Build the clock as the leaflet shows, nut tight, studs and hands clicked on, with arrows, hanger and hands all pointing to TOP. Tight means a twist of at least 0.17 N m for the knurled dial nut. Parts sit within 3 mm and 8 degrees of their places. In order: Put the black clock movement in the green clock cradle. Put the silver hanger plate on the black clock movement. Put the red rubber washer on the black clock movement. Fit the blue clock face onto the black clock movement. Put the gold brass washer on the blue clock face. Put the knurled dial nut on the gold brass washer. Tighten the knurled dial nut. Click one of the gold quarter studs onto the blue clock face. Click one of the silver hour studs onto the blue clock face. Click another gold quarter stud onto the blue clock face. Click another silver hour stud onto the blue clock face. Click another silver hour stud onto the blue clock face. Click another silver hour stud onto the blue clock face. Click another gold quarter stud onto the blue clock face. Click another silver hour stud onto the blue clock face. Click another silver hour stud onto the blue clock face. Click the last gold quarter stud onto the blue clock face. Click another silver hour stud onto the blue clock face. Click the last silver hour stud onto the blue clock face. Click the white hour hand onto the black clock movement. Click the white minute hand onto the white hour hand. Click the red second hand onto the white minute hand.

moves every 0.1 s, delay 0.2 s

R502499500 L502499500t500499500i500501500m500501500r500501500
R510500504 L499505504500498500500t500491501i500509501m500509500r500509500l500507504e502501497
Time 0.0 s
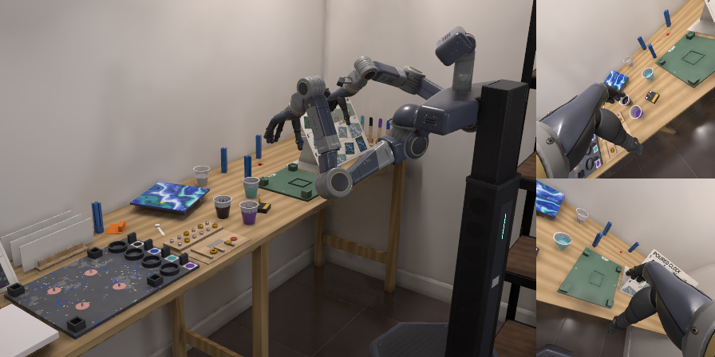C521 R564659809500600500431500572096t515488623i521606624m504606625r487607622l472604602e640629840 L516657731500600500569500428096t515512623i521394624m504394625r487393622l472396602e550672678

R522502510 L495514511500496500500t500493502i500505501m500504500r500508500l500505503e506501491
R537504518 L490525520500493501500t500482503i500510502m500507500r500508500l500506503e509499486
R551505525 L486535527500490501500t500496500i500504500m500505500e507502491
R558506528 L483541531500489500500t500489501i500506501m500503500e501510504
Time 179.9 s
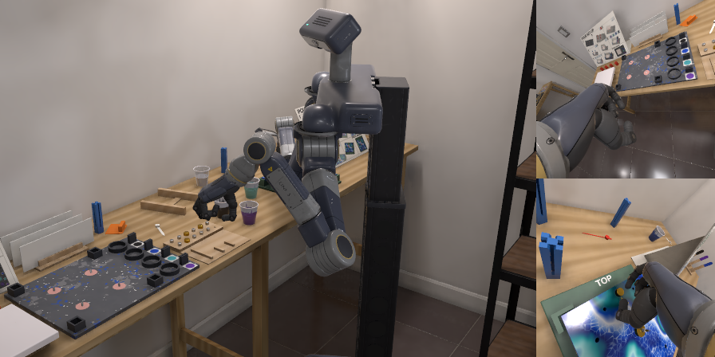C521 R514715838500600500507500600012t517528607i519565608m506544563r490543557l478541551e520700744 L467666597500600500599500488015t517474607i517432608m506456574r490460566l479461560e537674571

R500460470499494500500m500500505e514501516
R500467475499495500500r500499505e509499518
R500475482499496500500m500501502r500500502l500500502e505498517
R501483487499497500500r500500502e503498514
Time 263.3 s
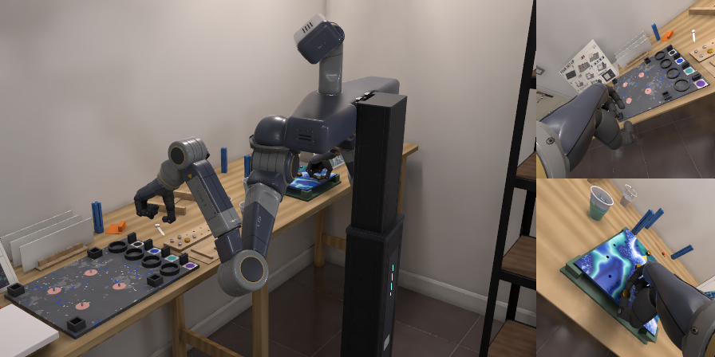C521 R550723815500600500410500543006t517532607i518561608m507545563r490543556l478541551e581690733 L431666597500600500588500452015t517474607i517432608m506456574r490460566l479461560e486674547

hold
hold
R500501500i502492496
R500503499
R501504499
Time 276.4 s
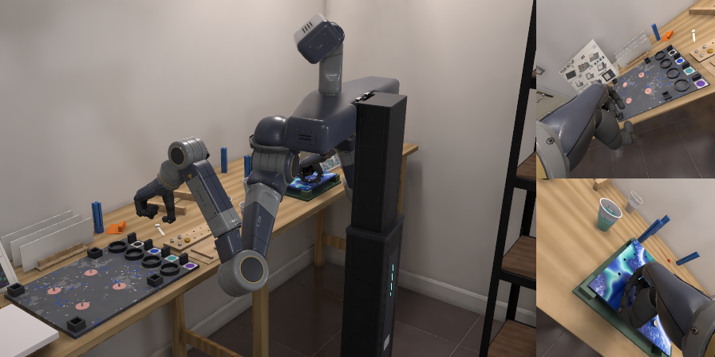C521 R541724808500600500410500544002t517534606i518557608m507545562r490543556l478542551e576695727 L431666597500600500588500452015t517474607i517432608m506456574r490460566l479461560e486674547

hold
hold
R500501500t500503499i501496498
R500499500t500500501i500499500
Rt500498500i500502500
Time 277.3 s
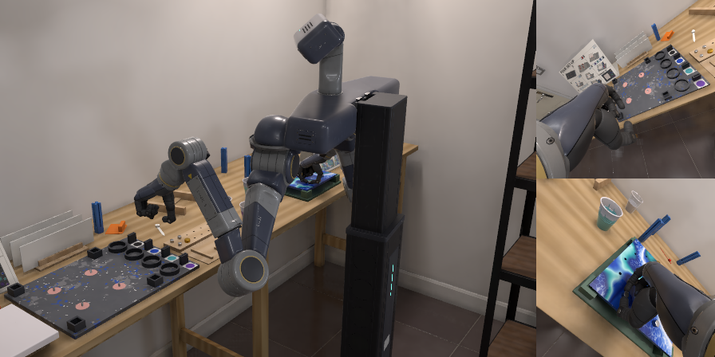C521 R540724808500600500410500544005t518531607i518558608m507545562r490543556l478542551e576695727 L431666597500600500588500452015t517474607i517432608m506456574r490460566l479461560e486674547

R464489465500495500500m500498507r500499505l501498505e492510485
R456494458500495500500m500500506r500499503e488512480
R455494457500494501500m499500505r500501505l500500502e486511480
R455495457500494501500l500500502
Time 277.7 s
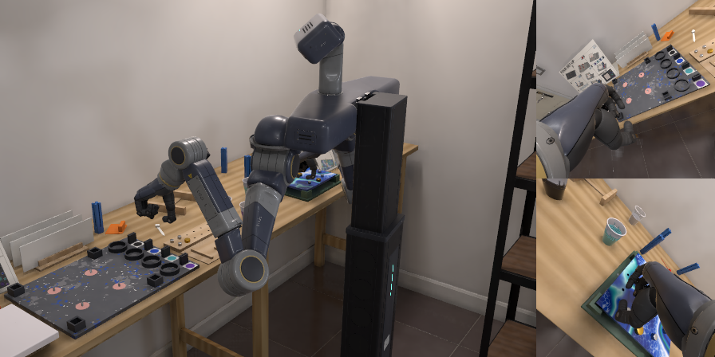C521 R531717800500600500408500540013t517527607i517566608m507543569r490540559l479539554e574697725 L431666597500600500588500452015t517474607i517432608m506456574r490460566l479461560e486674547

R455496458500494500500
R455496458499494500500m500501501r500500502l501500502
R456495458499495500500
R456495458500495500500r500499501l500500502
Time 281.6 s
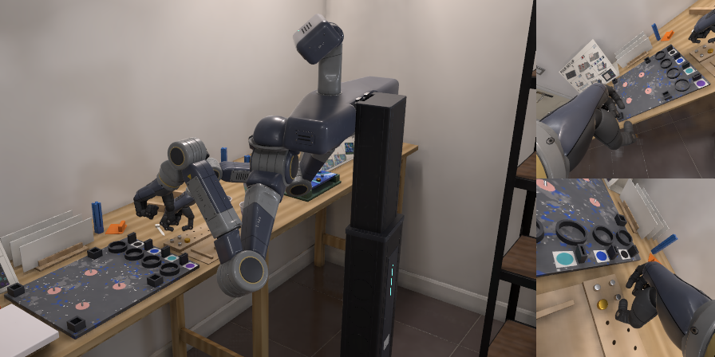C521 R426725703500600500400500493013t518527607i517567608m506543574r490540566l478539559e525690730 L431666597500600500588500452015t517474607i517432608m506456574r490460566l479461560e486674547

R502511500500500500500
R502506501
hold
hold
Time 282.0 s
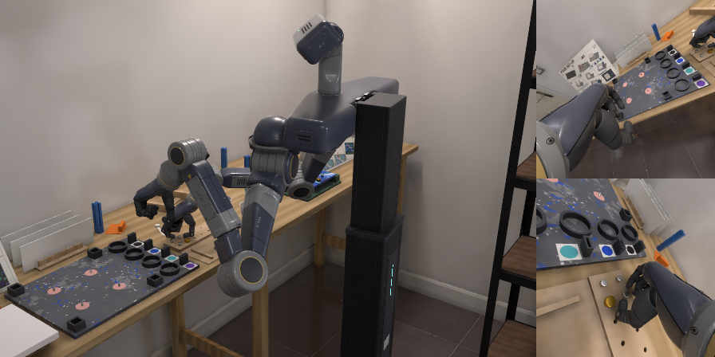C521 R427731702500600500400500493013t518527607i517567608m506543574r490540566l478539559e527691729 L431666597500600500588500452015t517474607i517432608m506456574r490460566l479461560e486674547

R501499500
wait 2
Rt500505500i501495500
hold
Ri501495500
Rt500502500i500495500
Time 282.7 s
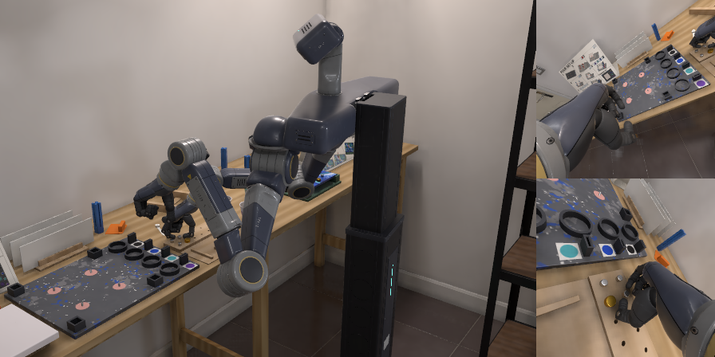C521 R427731702500600500400500493012t518528607i517566608m506543574r490540566l478539559e527691729 L431666597500600500588500452015t517474607i517432608m506456574r490460566l479461560e486674547

Ri500495500
Rt500502500i500494500
Rt500503500i501494500
Rt500500499i500498499
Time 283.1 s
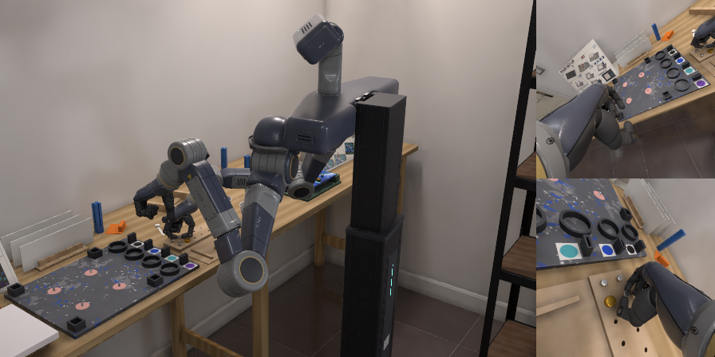C521 R427731702500600500400500493004t518533607i518559609m506543574r490540566l478539559e527691729 L431666597500600500588500452015t517474607i517432608m506456574r490460566l479461560e486674547

Rt501502498i501497497m500500498r500500499l500500499
Rt501505497i501495496m500500497r500500497l501500497
R501498500t501506497m500500497
R501495500t500506498i501493497m500500497r500500497l501501497
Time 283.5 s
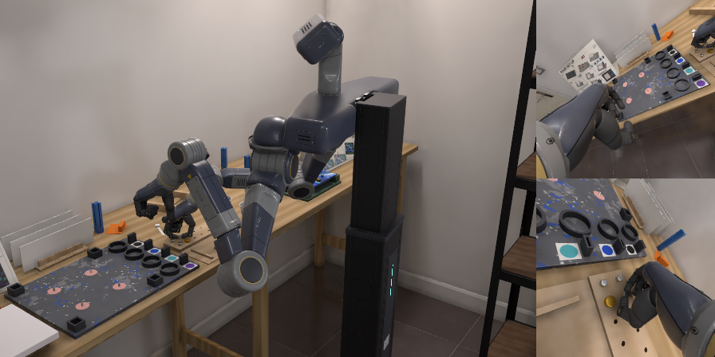C521 R427731702500600500400500493003t518533606i519557608m506544573r490540565l478539559e527691729 L431666597500600500588500452015t517474607i517432608m506456574r490460566l479461560e486674547

R502487500m500500497r500500497l501501498
R502475500500501500500m500500497l501501498
R505462505500502500500m500500497r500500497l500500498
R510451510500503500500e495489513
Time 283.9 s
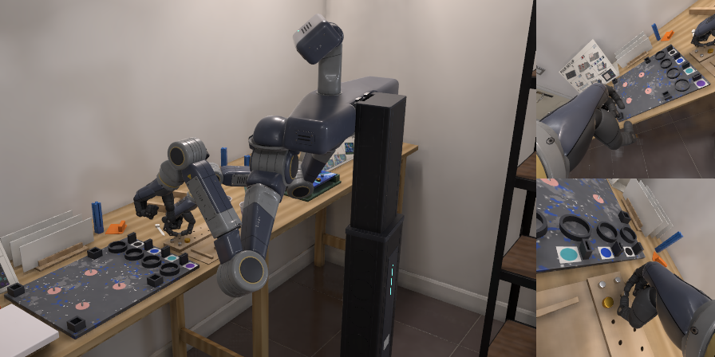C521 R427729702500600500400500492002t518534606i518557609m506544570r490540562l479540555e526691729 L431666597500600500588500452015t517474607i517432608m506456574r490460566l479461560e486674547

R521454521500504500500m500500497r500501497l500500498e505493515
R534470534500504499500e522503512
R543487543499504499500m500500497r500501498l500501498e536511506
R546498545499504500500e543515499
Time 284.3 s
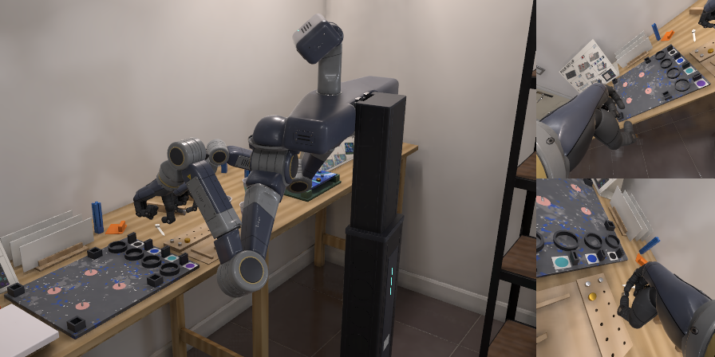C521 R433709709499600500400499498002t518534606i518557609m506544566r490541558l479540553e526688734 L431666597500600500588500452015t517474607i517432608m506456574r490460566l479461560e486674547

R546505546500504500500
R546507546500503499500m500501499r499501499l500501499
R546507545500503499500
R546507546500504499500
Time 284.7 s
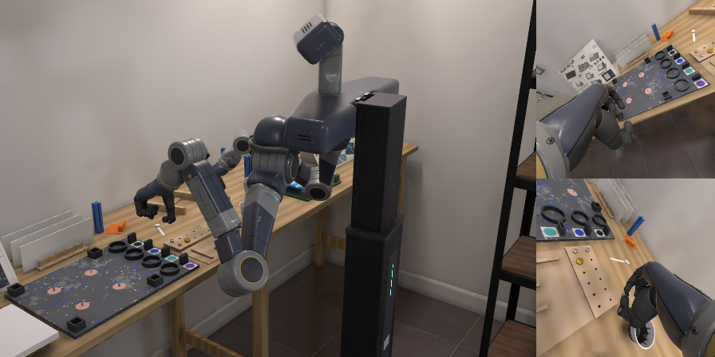C521 R453708729499600500400499504002t518534606i518557609m506544564r490541557l478541551e544694733 L431666597500600500588500452015t517474607i517432608m506456574r490460566l479461560e486674547

R546507546500504499500
R546507546500504499500e522504485
R546507546500504499500e518502490
R546507546500504499500e514501493
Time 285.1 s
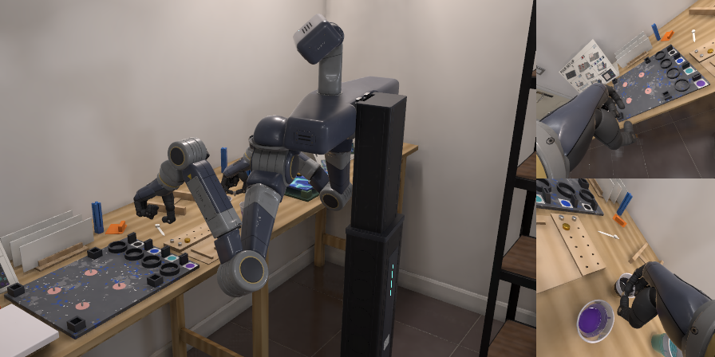C521 R473711749499600500401499510002t518534606i518557609m506545563r490542556l478542551e558700724 L431666597500600500588500452015t517474607i517432608m506456574r490460566l479461560e486674547

R545507546500504500500e513500498
R545507545500504500500e513497503
R546506545501504499500
R546506546501504499500
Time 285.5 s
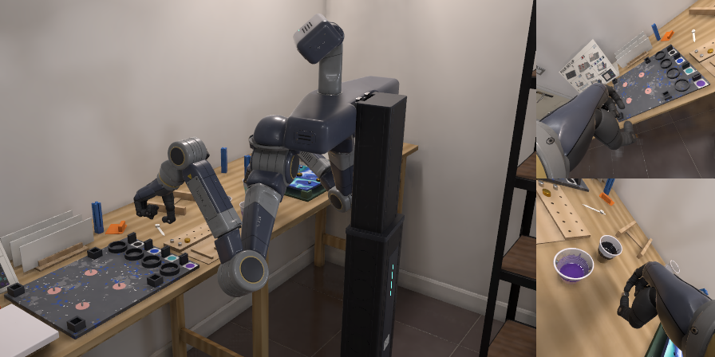C521 R493714770499600499401499516002t518534606i518557609m506545563r490542556l478542551e565700720 L431666597500600500588500452015t517474607i517432608m506456574r490460566l479461560e486674547

R545506545500504500500
R545506545500504500500
R542505542500504500500
R537504536500504500500e514488518
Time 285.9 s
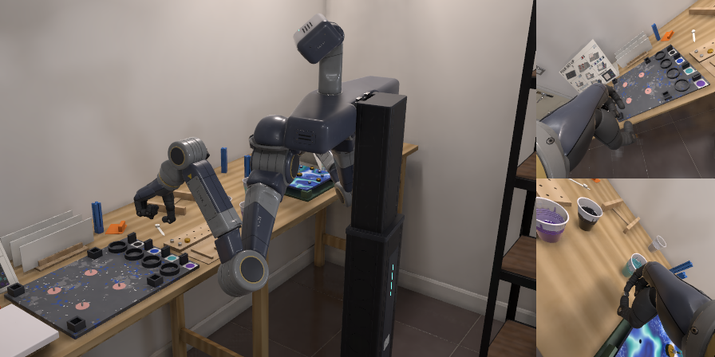C521 R513717790500600500402500522002t518534606i518557609m506545563r490542556l478542551e570697725 L431666597500600500588500452015t517474607i517432608m506456574r490460566l479461560e486674547

R528505528
R520507519501502499500
R511506510
hold
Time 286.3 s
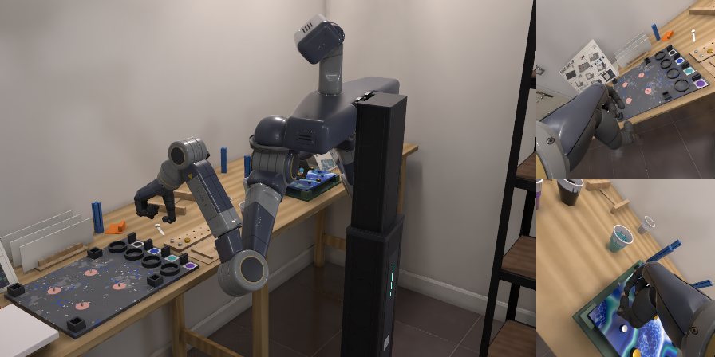C521 R527720805500600499404500526002t518534606i518557609m506545563r490542556l478542551e576692732 L431666597500600500588500452015t517474607i517432608m506456574r490460566l479461560e486674547

hold
hold
hold
hold
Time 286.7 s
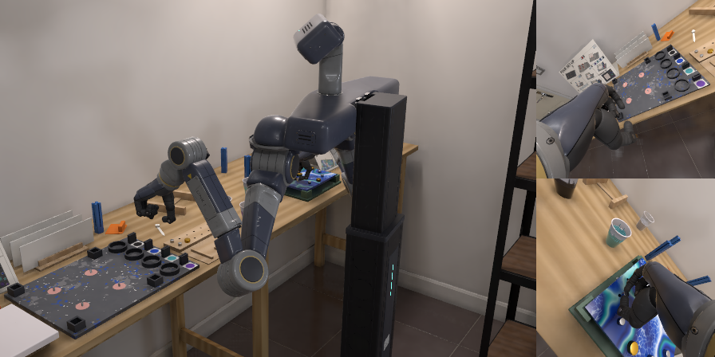C521 R529721807500600500404500527002t518534606i518557609m506545563r490542556l478542551e576692733 L431666597500600500588500452015t517474607i517432608m506456574r490460566l479461560e486674547

hold
R500500499
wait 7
Ri502493495r500501499
R501500499
R500502499500500501500
R499504499
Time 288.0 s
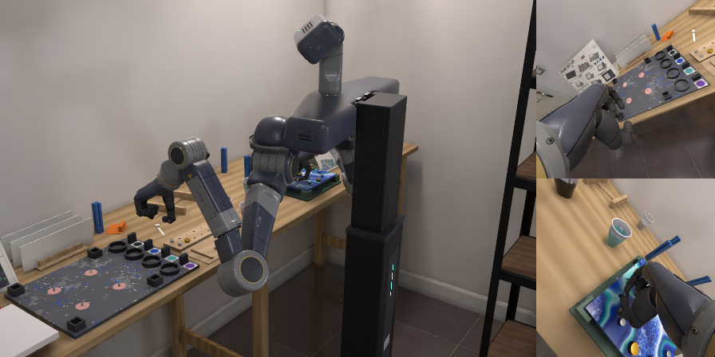C521 R529721806500600500404500527002t518534606i519557609m506545563r490542556l478542551e576692733 L431666597500600500588500452015t517474607i517432608m506456574r490460566l479461560e486674547

R499504499
R500504499
R501503499
R501502499
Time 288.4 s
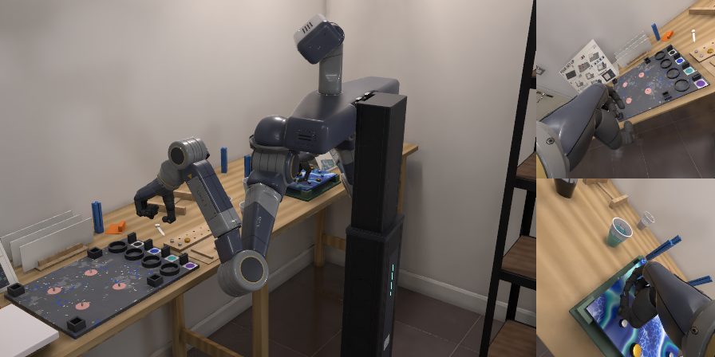C521 R528722806500600500404500527002t517534606i520557608m506545563r490543556l478542550e576692732 L431666597500600500588500452015t517474607i517432608m506456574r490460566l479461560e486674547

hold
hold
hold
hold
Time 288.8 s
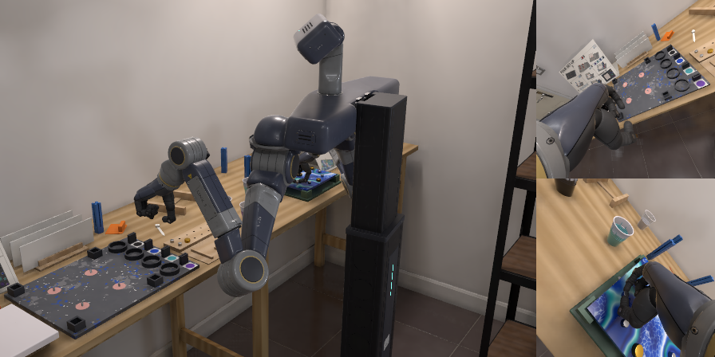C521 R529723806500600500404500527002t517534606i520557608m506545563r490543556l478542550e576693732 L431666597500600500588500452015t517474607i517432608m506456574r490460566l479461560e486674547

R501501500
R501503500
R500504499
R500504499t502505498
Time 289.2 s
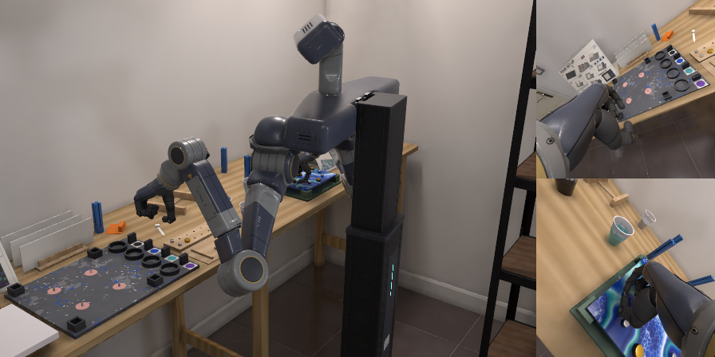C521 R529724806500600500404500527002t517534606i520557608m506545563r490543556l478542550e576693732 L431666597500600500588500452015t517474607i517432608m506456574r490460566l479461560e486674547

hold
hold
hold
R500500499t501503499i500496498
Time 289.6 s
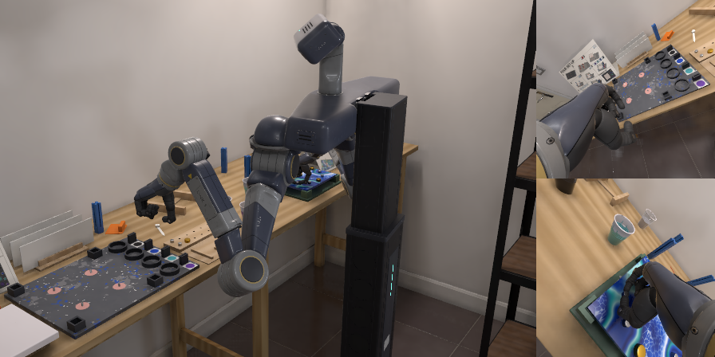C521 R529725806499600500404499527002t518534606i520557608m506545563r490543556l478542550e575693732 L431666597500600500588500452015t517474607i517432608m506456574r490460566l479461560e486674547

R500498499t499500500i500500501
Rt500498500i500502500
R500496499t500497500i500503500
R499486497t500496499i500504499
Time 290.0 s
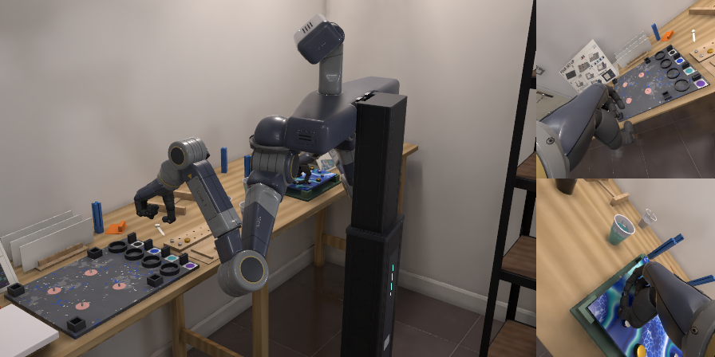C521 R529725806500600500404500527003t518533607i519557608m506545563r490543556l478542550e575693732 L431666597500600500588500452015t517474607i517432608m506456574r490460566l479461560e486674547

R495476493t500493500i499509499m500499503r500499502l500499501
R482479477i498510500m500500506r500498506l501498505
R468488461m500500506r500499504l500499504
R461493453m500500506r500499503l501498504e488514476
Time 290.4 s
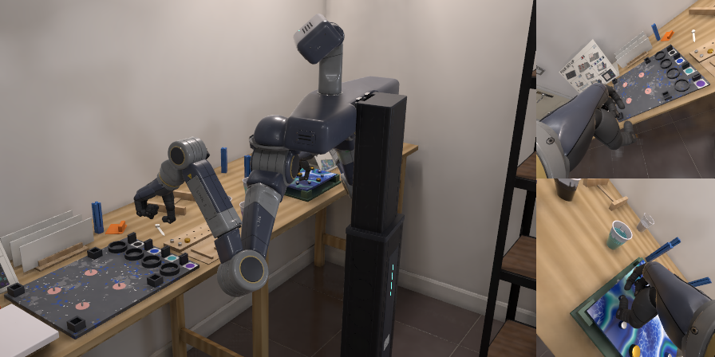C521 R527719805500600500404500527010t517528606i519562607m506544564r490542556l478542551e575693732 L431666597500600500588500452015t517474607i517432608m506456574r490460566l479461560e486674547

R459495451m500499505r500499505l500499504e488513476
R460495451m500499504l501499504e486511477
R460495452r500500504l500501503
R460495452l501500502
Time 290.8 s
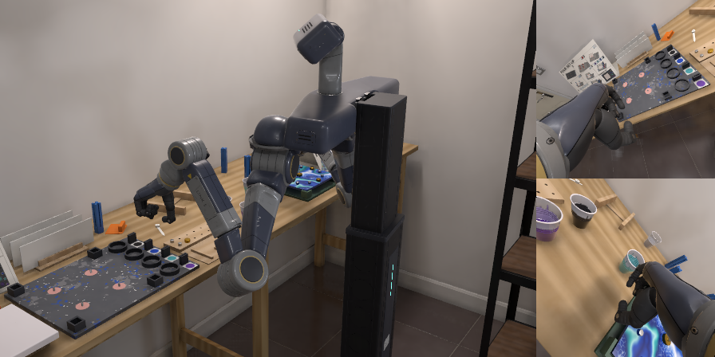C521 R511715786500600500404500527017t517525607i517570608m506544572r490540562l478539556e570699722 L431666597500600500588500452015t517474607i517432608m506456574r490460566l479461560e486674547

R460495452
R460495452
R459495452
R460495452e493500505
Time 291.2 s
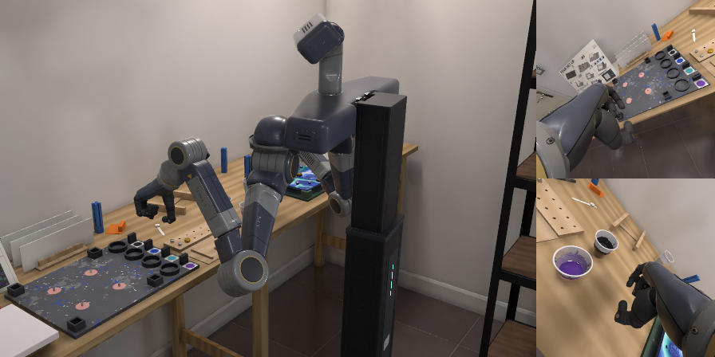C521 R493713764500600500404500528017t517524607i517570608m506543574r490540566l479539560e564702714 L431666597500600500588500452015t517474607i517432608m506456574r490460566l479461560e486674547

R460495452
R460495453
R460495453
R460495453
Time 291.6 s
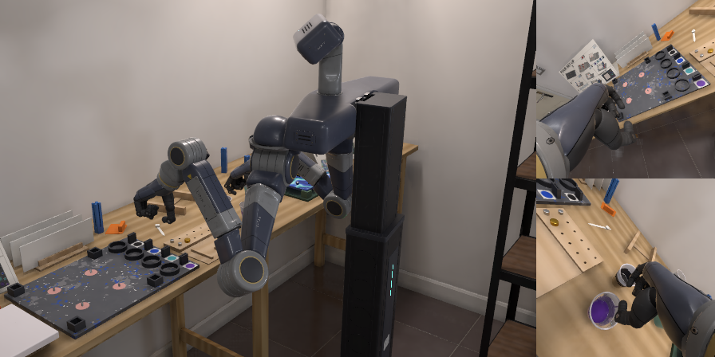C521 R474711743500600500404500527017t517524607i517570608m506543574r490540566l479539560e560702715 L431666597500600500588500452015t517474607i517432608m506456574r490460566l479461560e486674547

R460495452
R460495451e457484522
R460496452
R461502454
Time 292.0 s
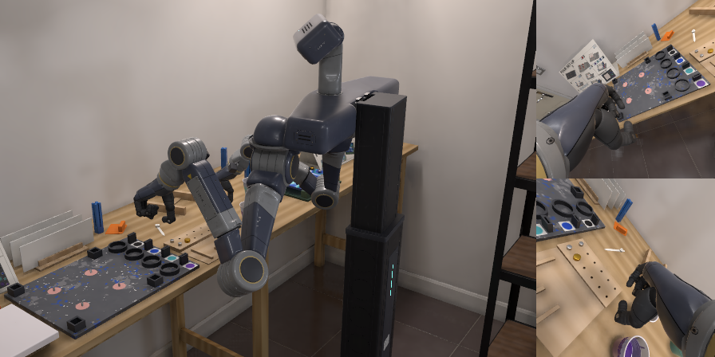C521 R456709722500600500404500527017t517524607i517570608m506543574r490540566l479539560e546698726 L431666597500600500588500452015t517474607i517432608m506456574r490460566l479461560e486674547

R465510457
R476524469
R487535484
R496533494e506506495
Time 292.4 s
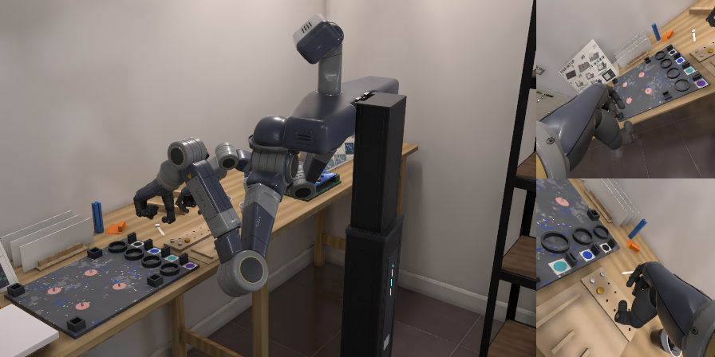C521 R438710701500600500404500527017t517524607i517570608m506543574r490540566l479539560e526691729 L431666597500600500588500452015t517474607i517432608m506456574r490460566l479461560e486674547

R501525500
R502513502
hold
hold
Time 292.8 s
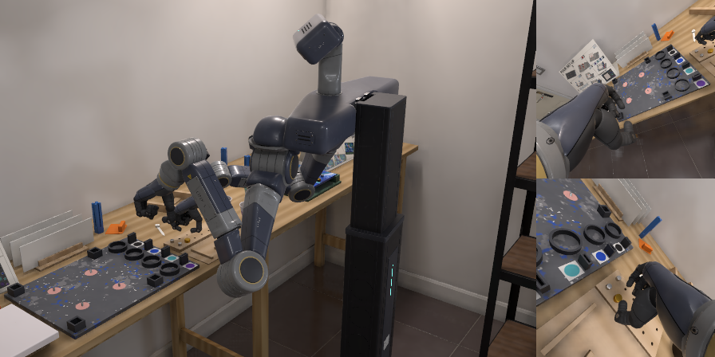C521 R434723696500600500404500527017t517524607i517570608m506543574r490540566l479539560e527693726 L431666597500600500588500452015t517474607i517432608m506456574r490460566l479461560e486674547

hold
hold
hold
hold
R502499502
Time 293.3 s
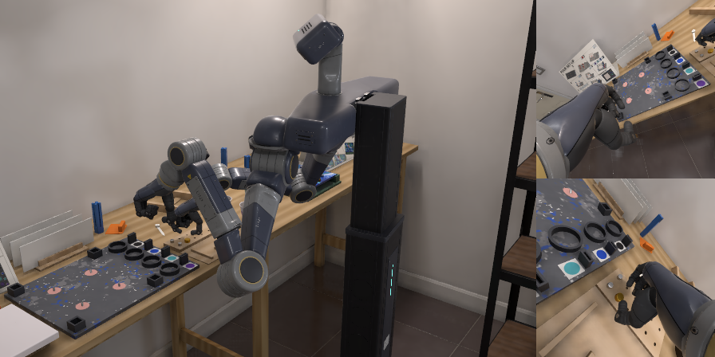C521 R434724696500600500404500527017t517524607i517570608m506543574r490540566l479539560e527693725 L431666597500600500588500452015t517474607i517432608m506456574r490460566l479461560e486674547

hold
hold
R501500500
hold
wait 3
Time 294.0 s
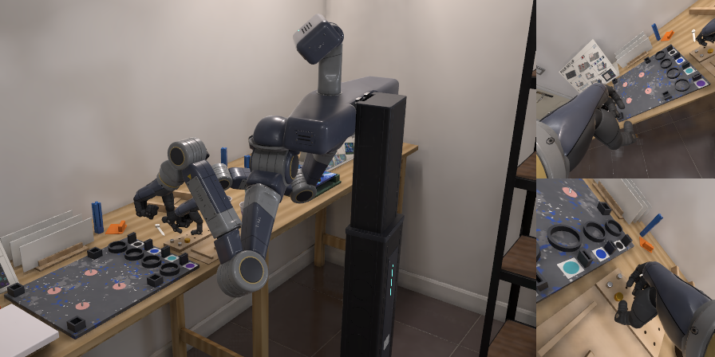C521 R434724697500600500404500527017t517524607i517570608m506543574r490540566l479539560e528693725 L431666597500600500588500452015t517474607i517432608m506456574r490460566l479461560e486674547

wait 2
R501508501
R501516501
R501516501
R501512501
R501506500
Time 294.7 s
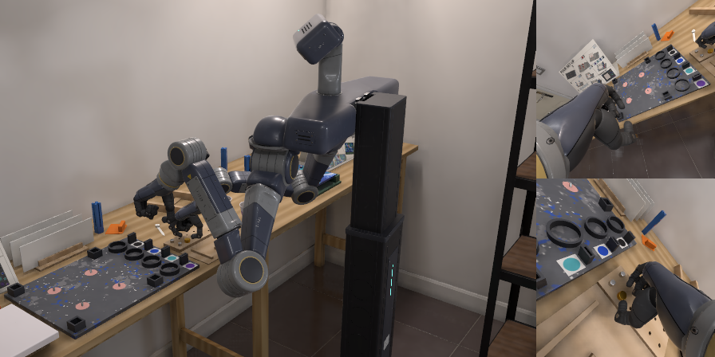C521 R434729697500600500404500527017t517524607i517570608m506543574r490540566l479539560e529694725 L431666597500600500588500452015t517474607i517432608m506456574r490460566l479461560e486674547

hold
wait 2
Rt500505500i500495500
hold
Ri500495500
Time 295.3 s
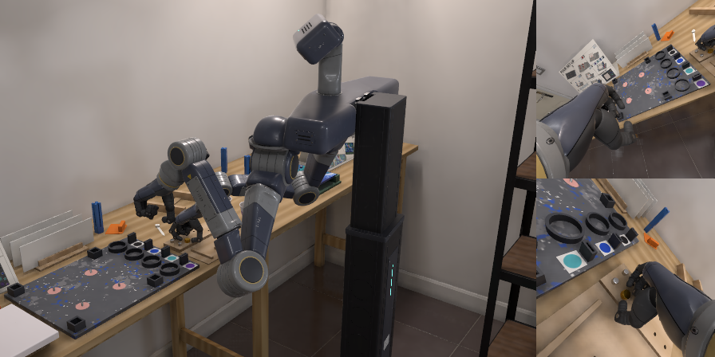C521 R434731697500600500404500527017t517524607i517570608m506543574r490540566l479539560e530695724 L431666597500600500588500452015t517474607i517432608m506456574r490460566l479461560e486674547

Ri501495500
Rt500501500i501495500
Rt500502500i501495500
Rt500503500i500495500
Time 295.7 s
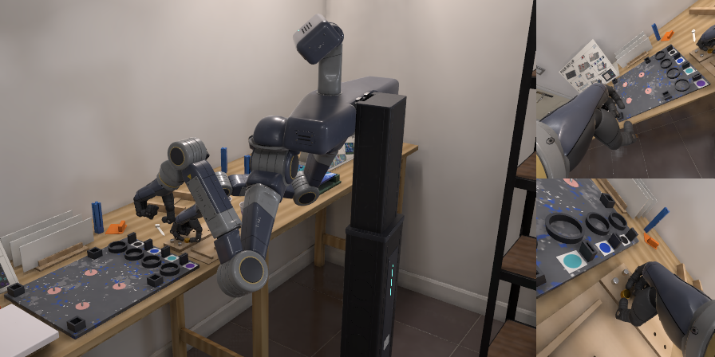C521 R434731697500600500404500527009t517529607i518564608m506543574r490540566l479539560e530695724 L431666597500600500588500452015t517474607i517432608m506456574r490460566l479461560e486674547

Rt500500499i500498499
Rt500502498i500497498m500500499r500500498l500500498
Rt501505497i501495496m500500497r500500497l500500497
R501498501l501500497
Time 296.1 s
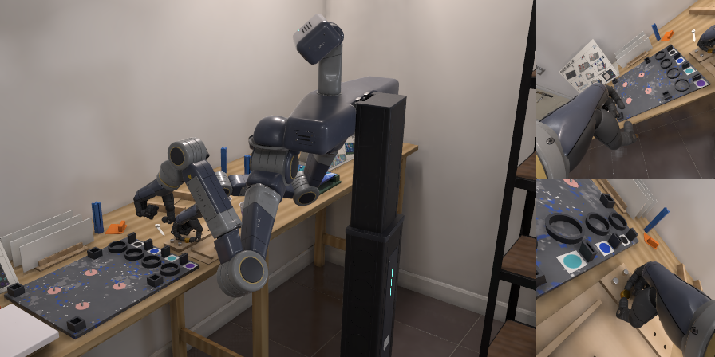C521 R434731697500600500404500527007t517530607i518560609m506543574r490540566l479539560e530695724 L431666597500600500588500452015t517474607i517432608m506456574r490460566l479461560e486674547

R501495501t500506498i501493497m500500497r500500497l501501497
R501487501m500500497r500500497
R501476500500501500500m500500497l500500498
R504463504500502500500m500500497r500500497l500500498
